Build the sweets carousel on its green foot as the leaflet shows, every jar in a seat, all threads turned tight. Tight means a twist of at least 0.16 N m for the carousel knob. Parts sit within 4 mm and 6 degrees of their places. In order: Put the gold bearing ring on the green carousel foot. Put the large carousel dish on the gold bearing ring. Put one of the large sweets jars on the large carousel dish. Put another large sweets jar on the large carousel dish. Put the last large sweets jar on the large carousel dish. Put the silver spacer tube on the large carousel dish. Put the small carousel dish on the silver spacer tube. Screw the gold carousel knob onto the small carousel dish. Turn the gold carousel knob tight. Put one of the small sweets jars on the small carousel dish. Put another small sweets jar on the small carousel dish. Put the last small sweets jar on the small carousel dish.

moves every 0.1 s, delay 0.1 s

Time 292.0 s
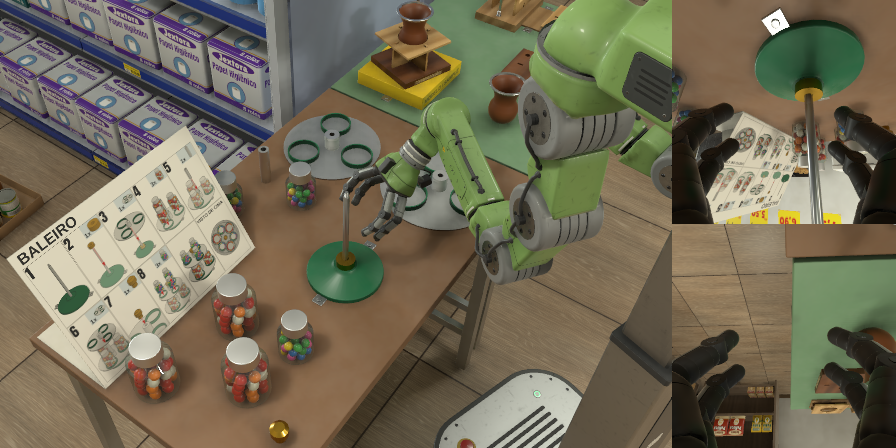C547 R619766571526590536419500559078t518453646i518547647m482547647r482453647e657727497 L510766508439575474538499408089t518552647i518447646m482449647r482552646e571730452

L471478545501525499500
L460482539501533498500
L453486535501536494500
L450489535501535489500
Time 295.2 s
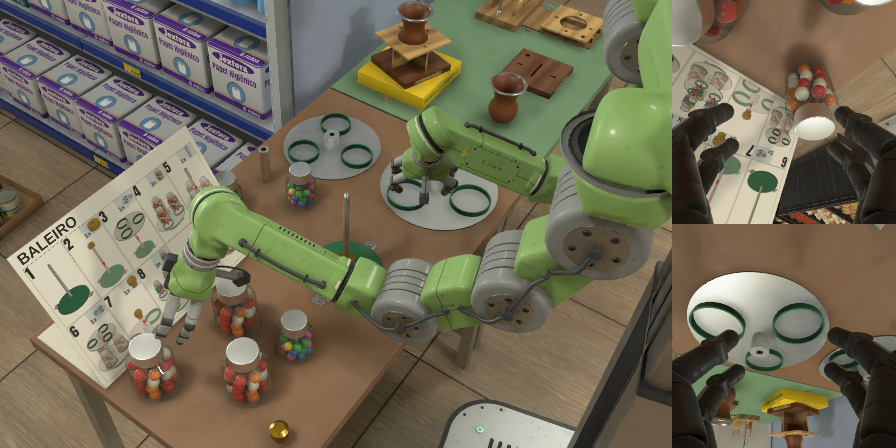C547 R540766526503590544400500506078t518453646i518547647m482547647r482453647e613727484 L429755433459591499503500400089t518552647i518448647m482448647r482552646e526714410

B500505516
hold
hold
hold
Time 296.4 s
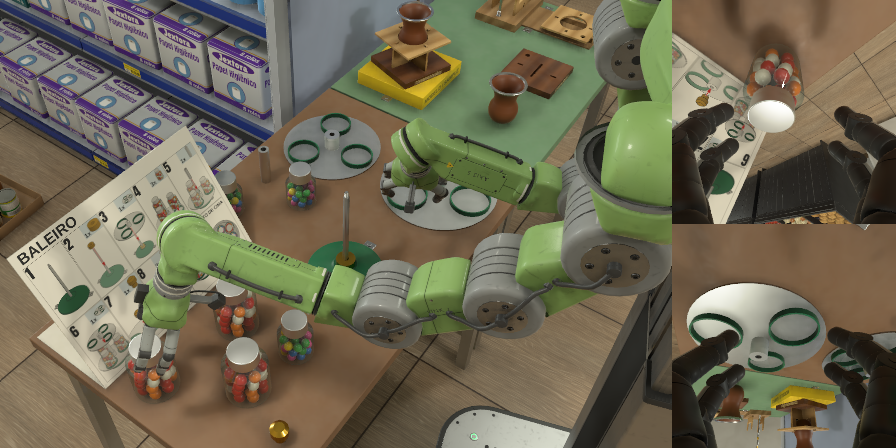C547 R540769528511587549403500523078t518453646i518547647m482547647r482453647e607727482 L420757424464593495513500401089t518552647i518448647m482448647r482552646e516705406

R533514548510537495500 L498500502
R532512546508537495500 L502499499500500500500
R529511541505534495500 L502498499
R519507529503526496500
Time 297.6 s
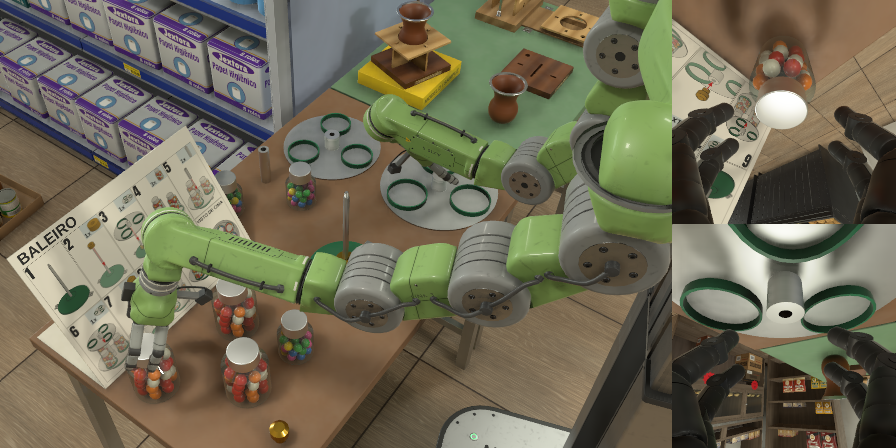C547 R559777556559574532452500588078t518453646i518547647m482547647r482453647e588726494 L416759426466594495516500401089t518552647i518448647m482448647r482552646e512700407

R499512500t500512500i500489500m500489500r500511500 L501488501500500501500
R500517500t500512500i500488500m500488500r500512500
R501517500499499500500t500512500i500488500m500488500r500512500 L502503500500500500500
R501514499t500511500i500488500m500488500r500512500 L502510500
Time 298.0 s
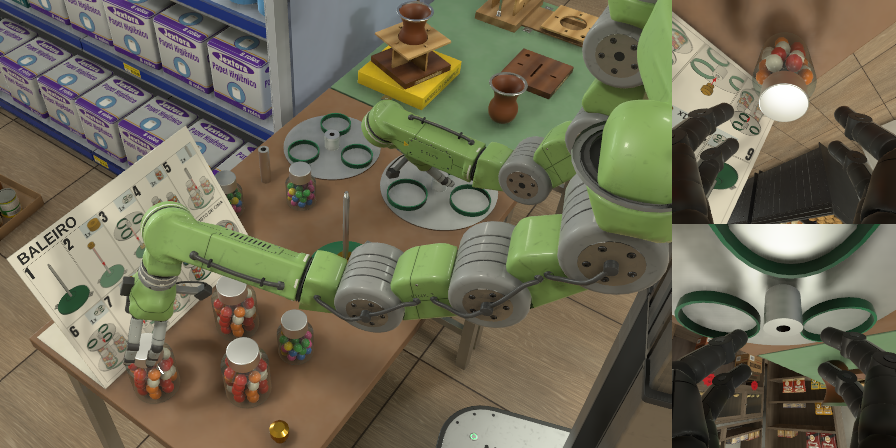C547 R559782556559574532452500588060t518463646i518539647m482539647r482461647e587727495 L416756426466594495516500401089t518552647i518448647m482448647r482552646e512701407

R500508500t500511500i500488500m500488500r500512500
Rt500512500i500488500m500488500r500512500
R501500499t500512500i500487500m500487500r500513500 L501499499
Rt500502500i500496499m500496499r500504499
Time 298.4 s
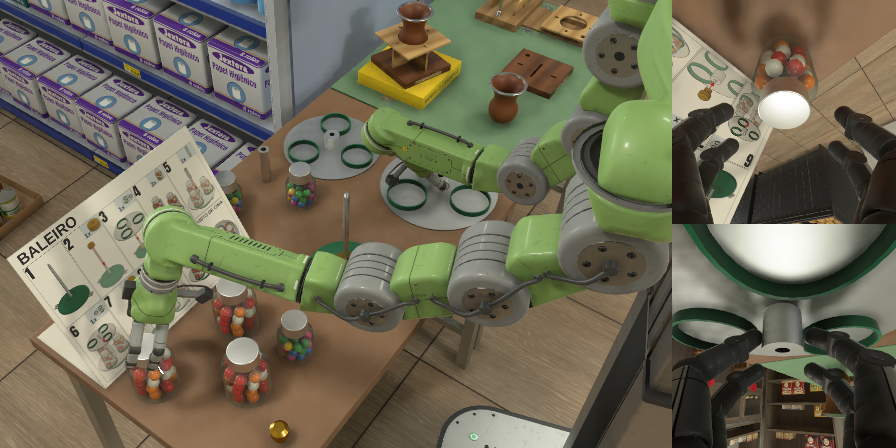C547 R559786557559574532451501587034t518476646i518525647m482525647r482475647e586728495 L416759426466594495516500401089t518552647i518448647m482448647r482552646e512701407

Rt500511495i500482493m500484493r500516493
Rt500523488i500465481m500470483r500529483
Rt500530484i500457474m500463477r500537477
Ri500458475m500475484r500525484
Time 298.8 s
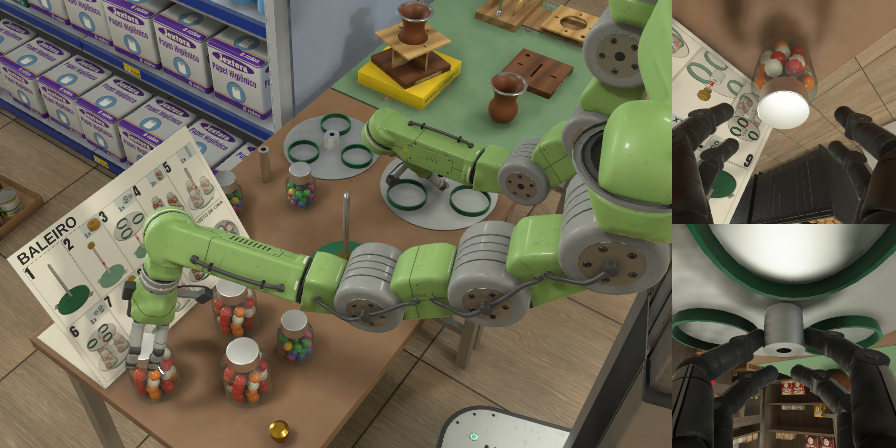C547 R559786556558574532451501587028t518478646i518522647m482513644r482486644e587728495 L416759426466594495516500401089t518552647i518448647m482448647r482552646e512701407

Rt500532484i500456474m500475485r500525485
R500494499r500525486
R500487500
R500483500501498501500
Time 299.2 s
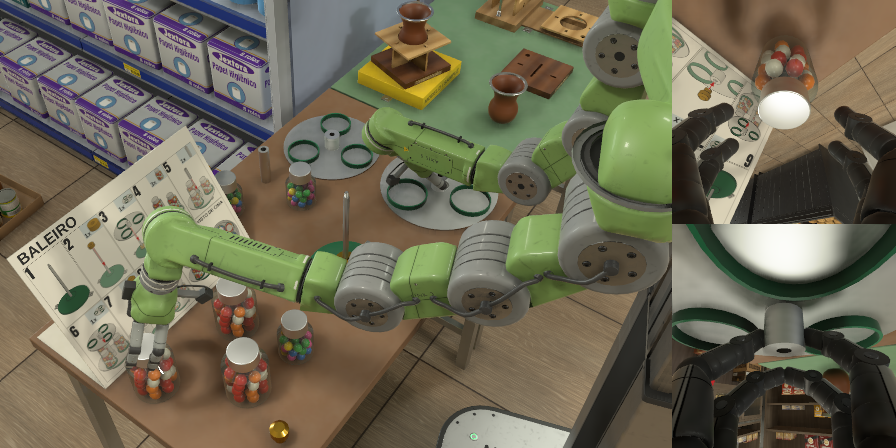C547 R559785556559574532451501587026t519479646i518522646m482505640r482495640e587728495 L416759426466594495516500401089t518552647i518448647m482448647r482552646e512701407

R500486498501495501500
R497485495500491500500
R492482493500487500500
R488476490500484500500
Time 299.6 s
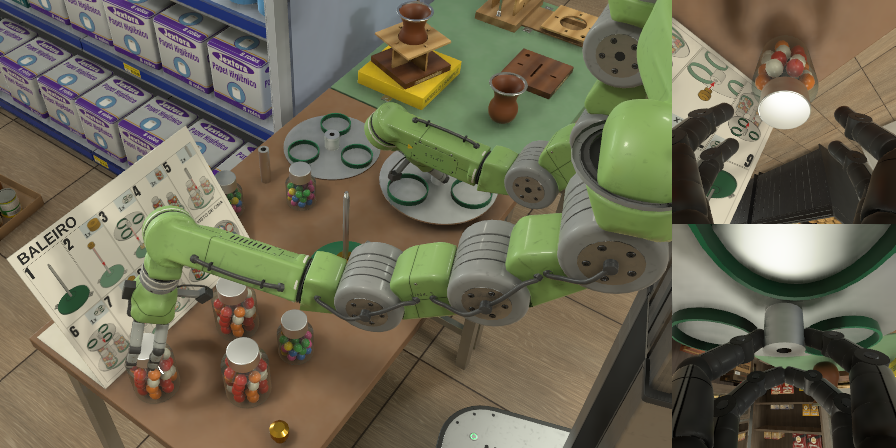C547 R558780556556575537445500583026t519479646i518522646m482505640r482495641e589728492 L416759427466594495516500401089t518552647i518448647m482448647r482552646e512701407

R484471486500483500500
R480464483500482500500
R478461482500482500500
R476458481500482500500
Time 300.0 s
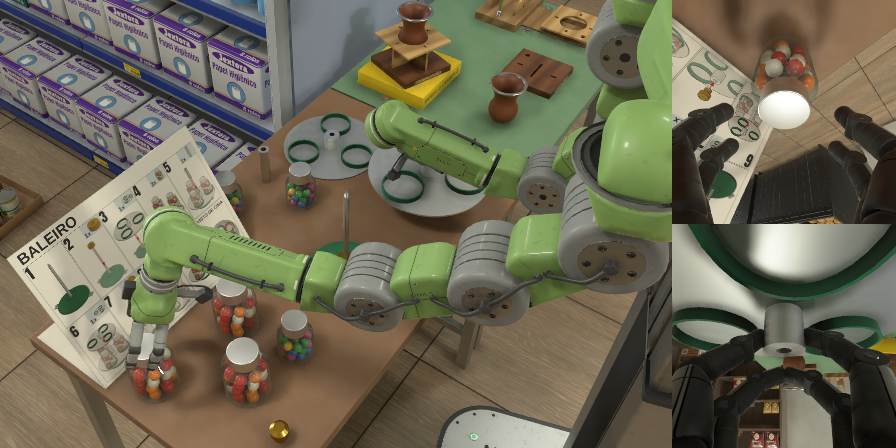C547 R550766550543575551423500564026t519479646i518522646m482505640r482495641e593727488 L416759426466594495516500401089t518552647i518448647m482448647r482552646e512701407

R475457480499482500500
R475456480499482500500
R476457481500482500500
R476459481500482500500e495486497 Le498499500
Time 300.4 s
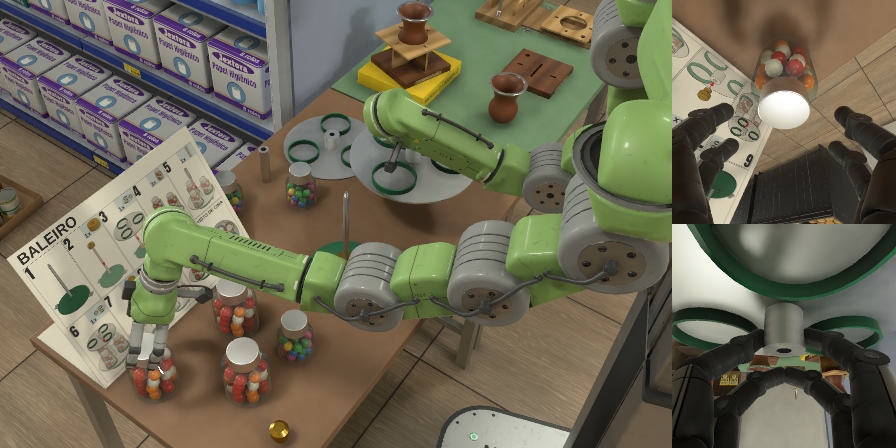C547 R538749542527575560409500541026t519479646i518522646m482505640r482495641e594723486 L416759426466594495516500401089t518552647i518448647m482448647r482552646e512701407

R477460482500482500500e494487497
R480462483500482500500e495489497 Le498498500
R482466484500482500500e495492497
R483469484500481500500e496494497
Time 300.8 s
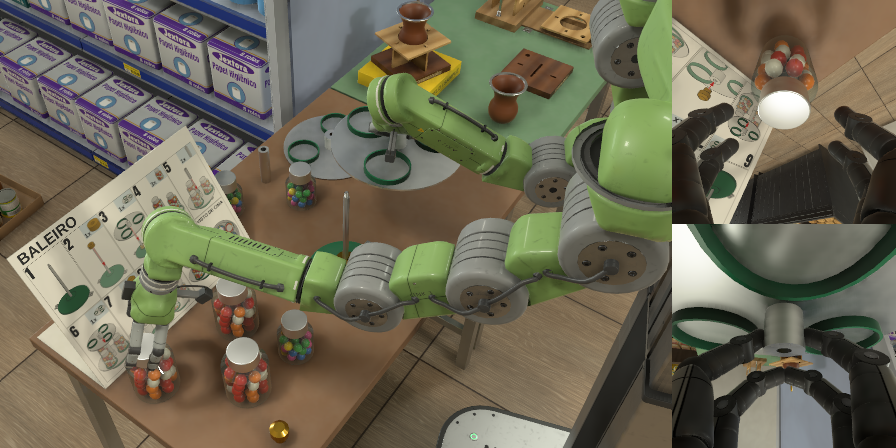C547 R528733535510575566401500515026t519479646i518522646m482505640r482495641e592718484 L416759426466594495516500401089t518552647i518448647m482448647r482552646e512701407

R484472484501481500500e498494498
R485475484501482501500e500495498 Le498497500
R486478483500482501500
R488482483500482500500
